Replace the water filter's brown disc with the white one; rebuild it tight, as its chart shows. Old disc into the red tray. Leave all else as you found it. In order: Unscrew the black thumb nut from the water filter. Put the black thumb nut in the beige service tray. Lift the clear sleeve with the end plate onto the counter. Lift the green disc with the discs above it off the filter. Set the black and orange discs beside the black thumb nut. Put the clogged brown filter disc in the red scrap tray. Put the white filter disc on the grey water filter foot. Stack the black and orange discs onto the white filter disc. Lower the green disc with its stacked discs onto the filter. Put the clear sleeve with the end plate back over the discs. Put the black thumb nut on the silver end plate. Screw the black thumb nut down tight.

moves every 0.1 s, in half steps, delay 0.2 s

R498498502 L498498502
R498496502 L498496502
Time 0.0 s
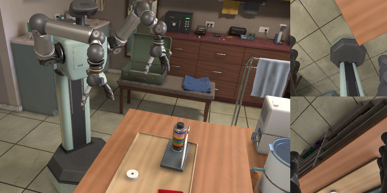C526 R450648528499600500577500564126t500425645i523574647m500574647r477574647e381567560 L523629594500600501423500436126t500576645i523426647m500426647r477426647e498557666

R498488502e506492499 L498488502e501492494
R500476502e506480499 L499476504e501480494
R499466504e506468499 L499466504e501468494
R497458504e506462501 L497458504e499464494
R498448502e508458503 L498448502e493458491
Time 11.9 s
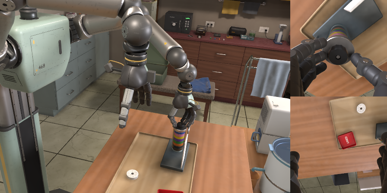C526 R497597417499600500535500594126t500425645i523574647m500574647r477574647e421516410 L547651492500600500411500454036t500528644i523474647m500474647r477474647e493547541

Lt500496500i500505500m500501500r500505500
Lt500489496i500505498m500506498r500505498
Lt500479491i500509497m500512496r500509497
Lt500474487i500511495m500516494r500511495
L500498502500496500500t500477489i500508497r500508497
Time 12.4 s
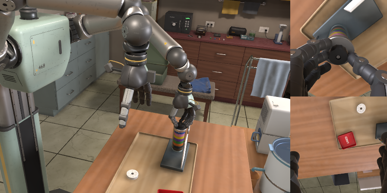C526 R496597417499600500535500594126t500425645i523574647m500574647r477574647e421516410 L547651492500600500411500454027t500522645i523482646m500477647r477482646e493547541

L501498504500480500500t500478490i500506498m500520494r500506498
L501498504500460500500t500480491i500504499m500520494r500502500
L501498504500440500500t500481492i500503500r500500501
L501498504498424500500t500482493i500502500m500519495e513536508
L501498506498416500500t500483493i500501500m500518495r500498501
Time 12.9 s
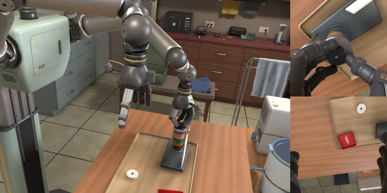C526 R496597417499600500535500594126t500425645i523574647m500574647r477574647e421516410 L546651492500600500423500437024t500518643i523489643m500476647r477493642e494549541

L501498506500416502500t500484494
L501498506500414502500t500486495m500516496r500498501
L499498506500416500500t500487495i500499500m500515496r500498501
L499498506500428500500t500488495r500497501
L497498508500444500500t500488496
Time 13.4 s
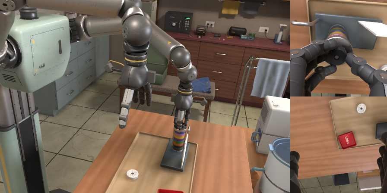C526 R497597417499600500535500594126t500425645i523574647m500574647r477574647e421515410 L547651491500600500480500402025t500519644i523489644m500476647r477491643e496555543

L497498508500468500500t500489496m500513496
hold
Li500499501
Lt500489496
L497500508500496500500t500492497m500509498r500499500
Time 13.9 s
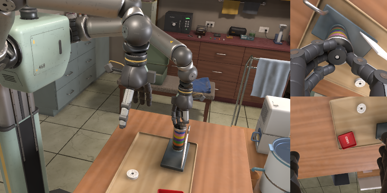C526 R497597417499600500535500594126t500425645i523574647m500574647r477574647e421515410 L547651491500600500521500402025t500520645i523488644m500477647r477488644e497558544

L497500508500474500500t500497499i500500499m500503499r500499500
L497498508500450500500t500501500m500499500
L497498508500424500500t500499500e499508492
L497500508500404500500e499506492
L497500508500394500500m500501500e499506492
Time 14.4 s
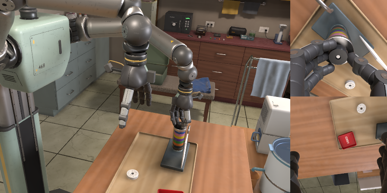C526 R497597417499600500535500594126t500425645i523574647m500574647r477574647e421515410 L547651491500600500553500415029t500523645i523488644m500476647r477487644e497559544

L497500508500392502500e499504494
L495500507500394502500t500496499m500502500e498502488
L495500507502394500500m500503500e499510492
L493500505500394500500t500495498e500508490
L493500505500396502500t500494498e498502489
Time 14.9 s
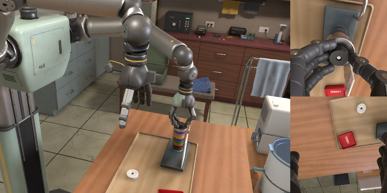C526 R497597417499600500535500594126t500425645i523574647m500574647r477574647e421515410 L548650492500600500599500489028t500523646i523488644m500477647r477487644e497558545

L493500505500392502500t500494498m500502500e498506488
L493500503500392500500t500493498m500503500e500510490
L493500503500392500500e498502488
L491500503500392502500t500493498m500504499
L491500503500394502500m500505499e499510492
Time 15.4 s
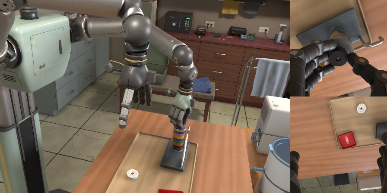C526 R497597417499600500535500594126t500425645i523574647m500574647r477574647e421515410 L548650492500600500564500577027t500522645i523488644m500477648r477487644e497559545

L494500501500396500500t500493498e498502489
L494500501500396500500m500506498e498502488
L494500501500394500500m500507498e498506488
L494500501500394500500m500508498e498506488
L496500501500396500500e498504488
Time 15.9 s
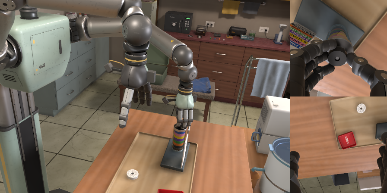C526 R497596418499600500535500594126t500425645i523574647m500574647r477574647e421515410 L547650492500600500469500595026t500521645i523488644m500476648r477487644e497559545

L496500501500396500500m500509498e499508492
L496500501500394500500m500510498e499508492
L496500501500394500500
L495500503500398500500m500511497
L497500504500412502500m500512497
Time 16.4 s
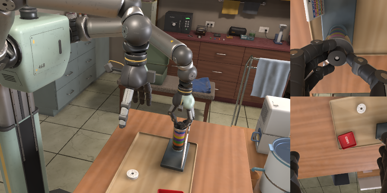C526 R496596417499600500535500594126t500425645i523574647m500574647r477574647e421515410 L547650492500600500404500527026t500520645i523488644m500476647r477487644e497559545

L497500504500434502500
L495500505500462500500m500513497
L495500505
L497500506500498500500m500514497
Lt500493498
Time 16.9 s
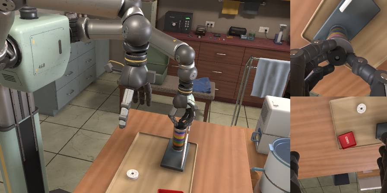C526 R497597417499600500535500594126t500425645i523574647m500574647r477574647e421515410 L547650492500600500406500467026t500521645i523488644m500477647r477487644e498563545

Lt500495498i500499500m500512496r500499500
L495500505t500499498i500495500m500509496r500495500
L495498505500506500500t500503499i500488502m500505496r500489501
L495496503500526500500t500504499i500488502m500504497r500488502e496490489
L495496503500552500500t500505500i500491502m500503498r500491502
L496494501500580500500t500505500i500495501m500502498r500495501
